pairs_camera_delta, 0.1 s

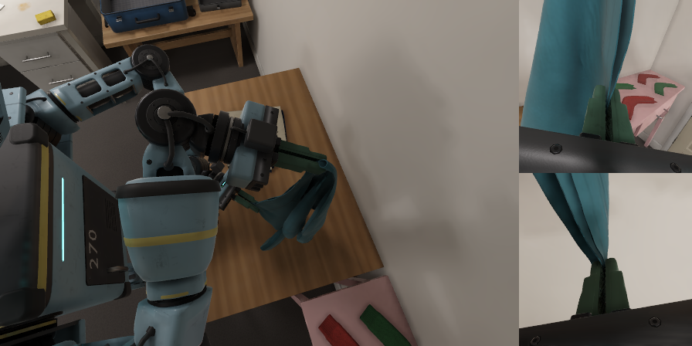R 83 -14 354, 95 23 20, 15 -93 34, 3. L -8 92 661, 85 51 -13, -52 80 -30, 3. Base. Camera 1763, 0 -35 -94

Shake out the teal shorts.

R: position x=+0 y=+0 z=-1 rotation rx=+0.0 ry=+0.2 rz=+0.0 grip=+2 | L: position x=+0 y=+0 z=+0 grip=-3
